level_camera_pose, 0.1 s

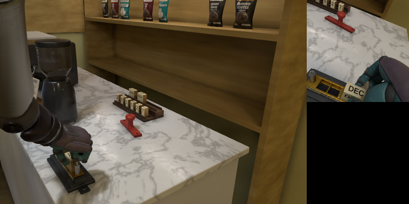R -198 361 555, -19 94 28, 80 -2 60, 7, tips 15 31 124, 15 62 125, 7 44 67, -9 41 60, -21 41 54. Base. Camera 414, 1 34 94, 100 -2 0
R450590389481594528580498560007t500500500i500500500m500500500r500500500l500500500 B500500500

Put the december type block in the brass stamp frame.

R450592389481594528580498560000t500507498i500494499
